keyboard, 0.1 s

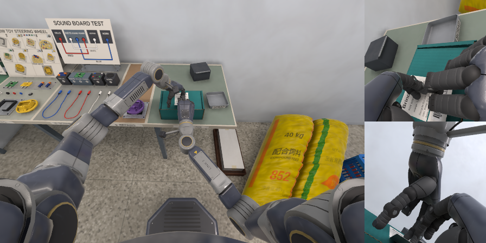R -3 514 483, -3 53 85, -1 -85 53, 15, tips 15 31 124, 24 61 125, 6 61 126, -10 41 66, -21 39 60. L -34 524 514, -6 100 -5, -70 -7 -71, 84, tips 15 2 125, 24 -96 126, 6 -97 126, -10 -40 66, -21 -39 60. Base. Head 0 54. Camera 632, 0 81 59, 100 0 0

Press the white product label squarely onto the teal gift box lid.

R> x1 L> z4
